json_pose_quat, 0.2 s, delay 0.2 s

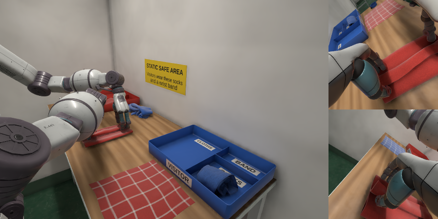R 435 -9 42, -1 14 -99, -2 99 14, 52, tips 21 21 153, 30 94 154, 6 95 154. L 619 -8 42, -1 14 -99, -1 99 14, 52, tips 21 -21 153, 30 -94 155, 6 -94 154. Base. Camera 298 -887 477, 54 76 -36, 82 -57 1
{"right": {"position": [0.435, -0.009, 0.042], "rotation": [0.004, 0.009, -0.998, -0.068], "gripper": 0.052, "thumb": [0.021, 0.021, 0.153], "index": [0.030, 0.094, 0.154], "middle": [0.006, 0.095, 0.154]}, "left": {"position": [0.619, -0.008, 0.042], "rotation": [0.003, 0.007, -0.998, -0.068], "gripper": 0.052, "thumb": [0.021, -0.021, 0.153], "index": [0.030, -0.094, 0.155], "middle": [0.006, -0.094, 0.154]}, "base": [0.000, 0.000, 0.000]}

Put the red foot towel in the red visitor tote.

{"right": {"position": [0.435, -0.006, 0.043], "rotation": [0.002, 0.009, -0.999, -0.037], "index": [0.030, 0.095, 0.154], "middle": [0.006, 0.094, 0.155]}, "left": {"position": [0.620, -0.005, 0.042], "rotation": [0.002, 0.007, -0.999, -0.041], "middle": [0.006, -0.095, 0.154]}}
